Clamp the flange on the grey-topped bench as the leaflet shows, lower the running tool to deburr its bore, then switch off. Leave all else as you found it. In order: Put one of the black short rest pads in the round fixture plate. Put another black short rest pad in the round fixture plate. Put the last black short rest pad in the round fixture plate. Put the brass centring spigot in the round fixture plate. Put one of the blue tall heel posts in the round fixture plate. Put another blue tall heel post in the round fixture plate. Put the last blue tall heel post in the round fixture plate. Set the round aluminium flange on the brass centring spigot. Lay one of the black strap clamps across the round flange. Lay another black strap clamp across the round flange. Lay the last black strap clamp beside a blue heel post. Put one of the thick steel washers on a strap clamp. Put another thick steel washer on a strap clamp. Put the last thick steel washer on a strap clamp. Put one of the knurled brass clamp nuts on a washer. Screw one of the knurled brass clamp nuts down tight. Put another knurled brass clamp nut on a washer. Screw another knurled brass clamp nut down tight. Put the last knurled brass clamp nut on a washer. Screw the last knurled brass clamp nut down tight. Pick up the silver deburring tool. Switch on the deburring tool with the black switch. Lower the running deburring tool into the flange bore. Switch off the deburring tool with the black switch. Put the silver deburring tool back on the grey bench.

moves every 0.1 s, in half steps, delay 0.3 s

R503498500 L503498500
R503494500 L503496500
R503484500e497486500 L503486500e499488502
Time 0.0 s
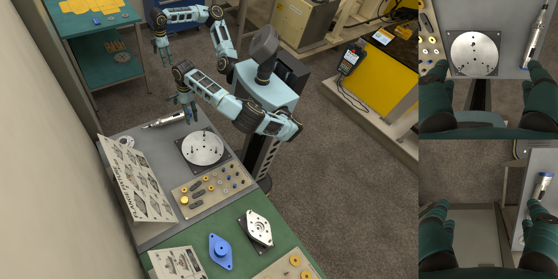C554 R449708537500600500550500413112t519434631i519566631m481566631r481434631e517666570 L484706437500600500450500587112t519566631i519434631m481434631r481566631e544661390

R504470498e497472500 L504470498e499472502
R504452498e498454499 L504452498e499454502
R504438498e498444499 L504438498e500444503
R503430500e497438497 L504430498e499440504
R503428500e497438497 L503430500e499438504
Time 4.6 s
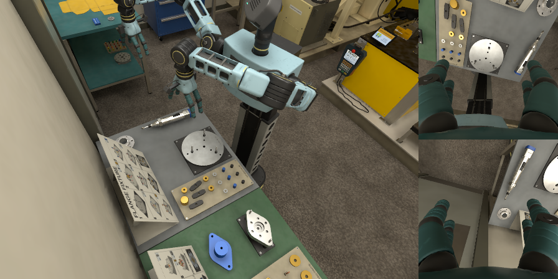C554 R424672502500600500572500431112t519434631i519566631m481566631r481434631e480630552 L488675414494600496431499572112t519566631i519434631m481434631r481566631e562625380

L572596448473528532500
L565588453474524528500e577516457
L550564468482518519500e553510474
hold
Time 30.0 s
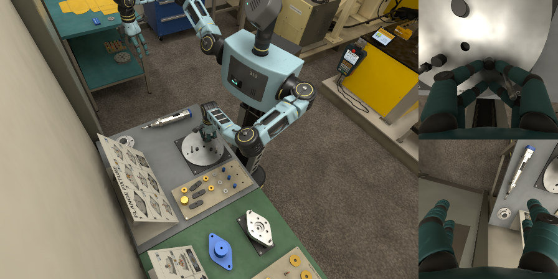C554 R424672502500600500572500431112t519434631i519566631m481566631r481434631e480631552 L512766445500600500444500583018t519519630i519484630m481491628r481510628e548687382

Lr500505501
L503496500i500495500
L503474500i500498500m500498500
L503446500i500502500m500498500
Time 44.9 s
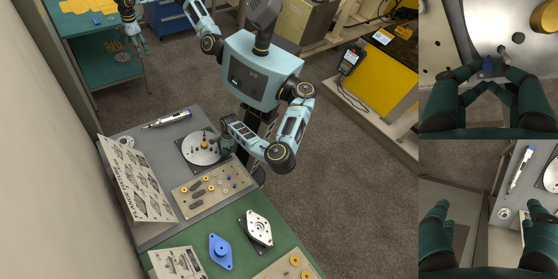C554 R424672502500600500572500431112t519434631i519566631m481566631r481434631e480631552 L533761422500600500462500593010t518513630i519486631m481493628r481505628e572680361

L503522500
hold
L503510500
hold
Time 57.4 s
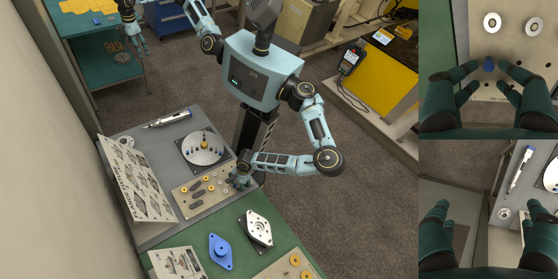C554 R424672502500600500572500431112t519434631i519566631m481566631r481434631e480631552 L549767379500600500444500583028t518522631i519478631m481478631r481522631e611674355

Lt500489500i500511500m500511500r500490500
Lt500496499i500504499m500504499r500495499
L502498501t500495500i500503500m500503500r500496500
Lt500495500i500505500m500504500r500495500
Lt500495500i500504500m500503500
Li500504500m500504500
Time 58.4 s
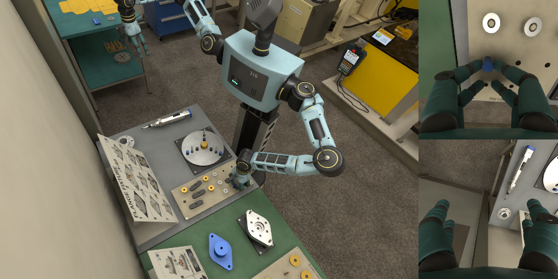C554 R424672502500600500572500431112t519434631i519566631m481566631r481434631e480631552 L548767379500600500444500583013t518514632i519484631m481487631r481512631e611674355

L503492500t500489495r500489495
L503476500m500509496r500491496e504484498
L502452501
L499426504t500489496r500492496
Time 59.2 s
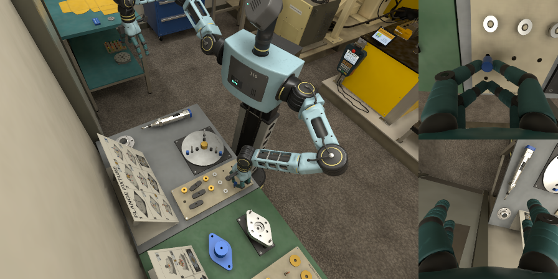C554 R424672502500600500572500431112t519434631i519566631m481566631r481434631e480631552 L548757379499600500444499583010t519512631i519486631m481493628r481505628e613670355

L455446608e398484488
L446472624501496498500e367492494
L444488630e351504507
L443496635
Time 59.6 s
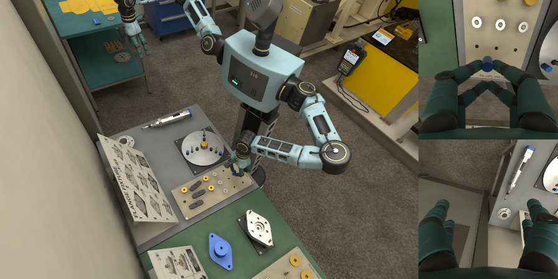C554 R424672502500600500572500431112t519434631i519566631m481566631r481434631e480631552 L543743390500600499443500582010t519512631i519486631m481493628r481505628e607666354

L445498636502498501500
L445500636
L445500636502496501500
L445500636
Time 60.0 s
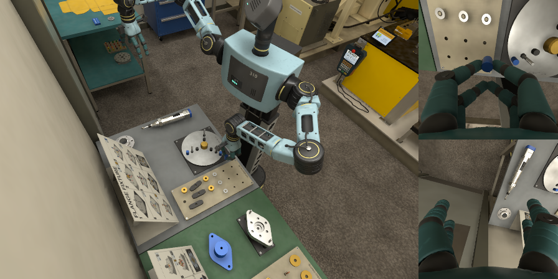C554 R424672502500600500572500431112t519434631i519566631m481566631r481434631e480631552 L534742409501600499442501581010t519512631i519486631m481493628r481505628e584667355

L443500637
L442500636502498501500
L442500636
L445500636500496503500
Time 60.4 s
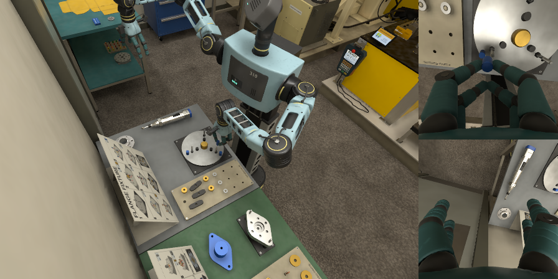C554 R424672502500600500572500431112t519434631i519566631m481566631r481434631e480631552 L525742429501600499441501580010t519512631i519486631m481493628r481505628e562671365

L449514627t500490496i501517493m500508496
L455538611
L466564581503498503500
L479584550i501517493
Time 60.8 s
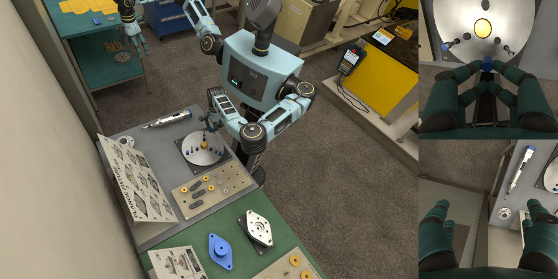C554 R424672502500600500572500431112t519434631i519566631m481566631r481434631e480631552 L516743450501600499439502580010t519512631i519486631m481493628r481505628e546675381

L491588524i501517493
L499580507i501517493
L502560501i501517493
Li502517493
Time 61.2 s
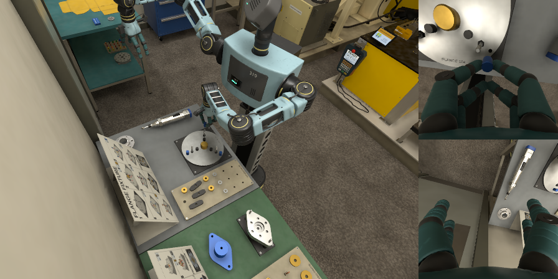C554 R424672502500600500572500431112t519434631i519566631m481566631r481434631e480631552 L512753460501600499439501579010t519512631i519486631m481493628r481505628e540681392

Li502517493
L503506500i502517493
Li502517493
Li502517493
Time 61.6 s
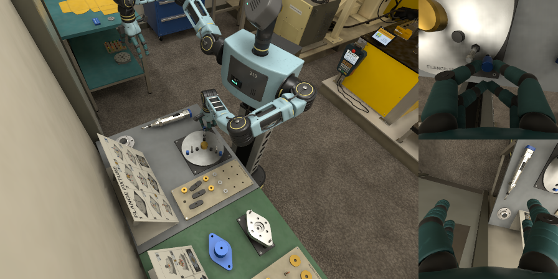C554 R424672502500600500572500431112t519434631i519566631m481566631r481434631e480631552 L511761460500600500439500579010t519512631i519486631m481493628r481505628e541684393

Li502517492
Li502517492
Li502517492
L503500500i502517493
L503502500i502517493
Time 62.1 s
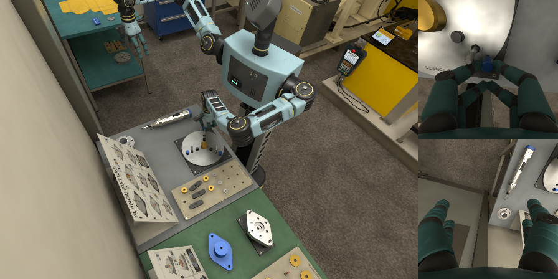C554 R424672502500600500572500431112t519434631i519566631m481566631r481434631e480631552 L511761460500600500439500579010t519512631i519486631m481493628r481505628e541684393

L503508500i502518493
L503516500i502518492
L503520500i502518492
L503520500i502517492
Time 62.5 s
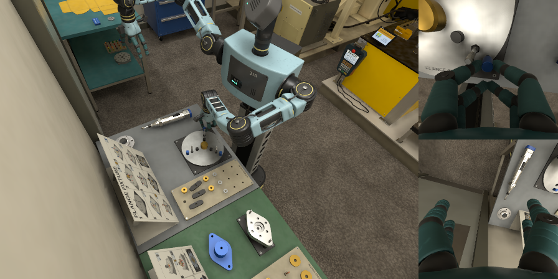C554 R424672502500600500572500431112t519434631i519566631m481566631r481434631e480631552 L511762460500600500439500579010t519512631i519486631m481493628r481505628e541685393

Li502517492
Li502517492
L503502500i502517492
Li502517492
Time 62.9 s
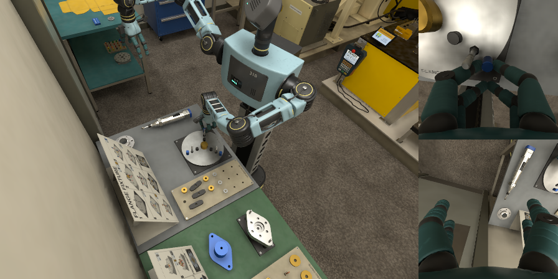C554 R424672502500600500572500431112t519434631i519566631m481566631r481434631e480631552 L511765460500600500439500579010t519512631i519486631m481493628r481505628e541686394

Li502517492
Li503518493
Rt500506500i500494500m500494500r500506500 Lt500492497i502513495m500506497r500494497
Rt500512500i500488500m500488500r500512500 Lt500497499i501505498m500502499r500498499
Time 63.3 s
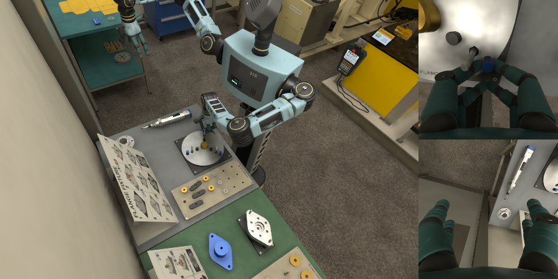C554 R424672502500600500572500431112t519434631i519566631m481566631r481434631e480631552 L511765460500600500439500579010t519512631i519486631m481493628r481505628e541686394

Rt500512500 Lt500501500i500499500m500499500r500501500
Rt500511500i500489500m500489500r500511500 Lt500503500i500497500m500497500r500503500
Rt500511500i500489500m500489500r500511500 Lt500505500i500495500m500495500r500505500
Rt500511500i500489500m500489500r500511500 Lt500512500i500488500m500488502r500514502
Rt500510500i500489500m500489500r500511500 Lt500510500i500491500m500487502r500515502
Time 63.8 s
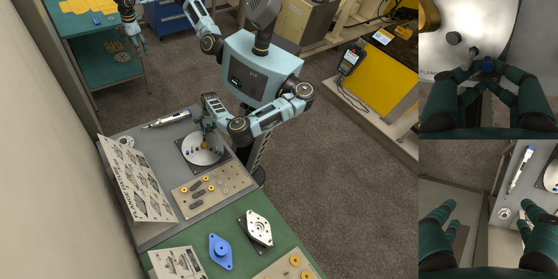C554 R424672502500600500572500431091t519447631i519554631m481554631r481446631e480631552 L511765460500600500439500579014t519514631i519484631m481491629r481506628e541686394

Rt500504500i500496500m500496500r500503500 Lt500506500i500496500m500489502r500513502
Rt500504500i500496500m500496500r500504500
Rt500501500i500499500m500499500r500501500 Li500501500r500504501
Rt500507499i500489499m500489499r500511499
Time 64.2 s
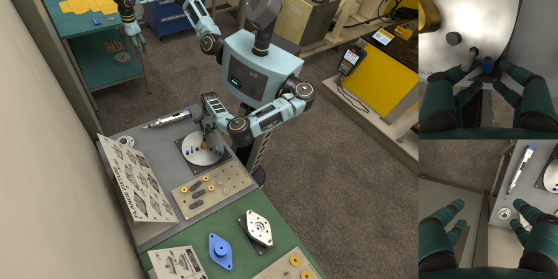C554 R424672502500600500572500431068t519459631i519543632m481543632r481457632e480631552 L511765460500600500439500579033t519524631i519475631m481480630r481520630e541686394

Rt500501500i500497500m500497500r500503500 Lm500499500
Rt500508499i500489499m500489499r500511499 Lm500499500r500501500
Rt500498500i500502500m500502500r500498500
Ri500503500m500503500
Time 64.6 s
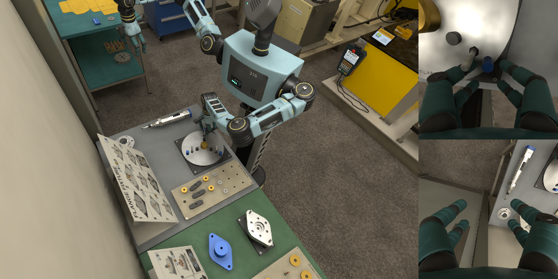C554 R424672502500600500572500431058t519463631i519537631m481537631r481463631e480631552 L511765460500600500439500579032t519524631i519476631m481477631r481523631e541686394

hold
hold
Rt500499500
hold
